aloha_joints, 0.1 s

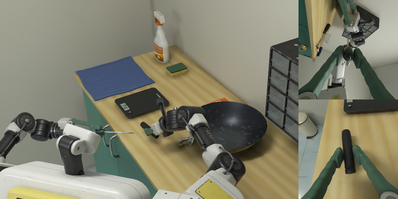R joints 105 12 -63 64 -51 -15 -112, 816 38 60, 47 60 -64, 80 -60 2, 22. L joints 77 39 -28 72 -67 46 136, 665 205 133, 12 -99 6, 28 9 96, 21. Torso joints 371. Camera -717 -576 1310, 77 31 -55, 33 -94 -7
[1.351, 0.688, -0.487, 1.253, -1.168, 0.804, 2.374, 0.17, 1.836, 0.213, -1.100, 1.109, -0.887, -0.256, -1.960, 0.18, 0.371]

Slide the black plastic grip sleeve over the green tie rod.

[1.389, 0.683, -0.524, 1.187, -1.196, 0.837, 2.373, 0.00, 1.876, 0.268, -1.088, 1.152, -0.974, -0.148, -2.014, 0.00, 0.371]
